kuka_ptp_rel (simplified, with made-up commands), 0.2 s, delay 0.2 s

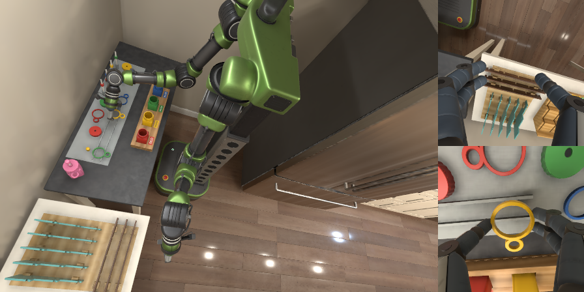R joints -22 17 75 37 -78 107, 533 31 897, 0 -1 -100, 2 -100 1, 55, tips 0 -35 145, 12 37 147, -12 37 146. L joints 81 6 129 -14 -97 -165, 117 632 1122, 0 0 -100, -22 97 0, 70, tips 0 44 146, 12 -43 147, -12 -43 147. Torso joints 758. Base. Camera 213 655 2012, -24 -46 -85, -94 -13 33

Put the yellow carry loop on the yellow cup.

R: PTP_REL {A1 -2.32, A2 -6.37, A3 12.47, A4 -0.98, A5 -4.14, A6 4.92}
R: GRIP(40.4)
L: GRIP(70.1)
